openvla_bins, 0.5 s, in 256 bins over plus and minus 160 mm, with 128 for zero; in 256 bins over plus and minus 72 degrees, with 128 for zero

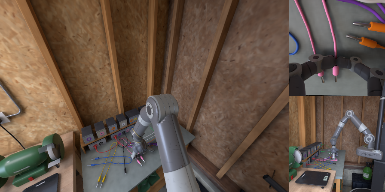R -32 501 809, 6 89 46, 82 -30 48, 0, tips 0 -14 158, 30 115 165, 0 8 160, -30 112 167. Base. Camera 847, 0 -87 -50

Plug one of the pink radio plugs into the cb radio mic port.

124 100 119 131 104 114 0 128 129 128 128 130 126 128 126 128 128 126 129 128 128 128
